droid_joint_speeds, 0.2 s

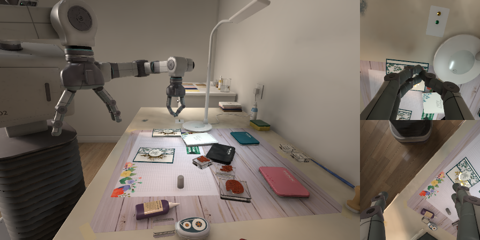R joints 123 11 -83 97 104 -98 -1, 560 78 176, 0 0 -100, 0 100 0, 126, tips 0 -75 146, 12 74 147, -12 74 147. L joints 102 104 -77 109 -86 95 55, 437 530 83, -1 -1 -100, 64 77 -2, 0, tips 0 6 145, 12 -4 147, -12 -3 146. Torso joints 99. Camera 1021 -83 328, -63 71 -31, 74 67 2

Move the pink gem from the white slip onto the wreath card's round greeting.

[0.00, 0.00, 0.00, 0.00, 0.00, 0.00, 0.00, 0.00, 0.000, 0.000, 0.000, 0.000, 0.000, 0.000, 0.000, 0.000, 0.000, -0.09, -0.55, 0.15, 0.11, -0.04, 0.08, 0.80, 1.00, 0.000, 0.000, 0.000, 0.000, 0.000, 0.000, 0.000, 0.000, 0.000, 0.000]
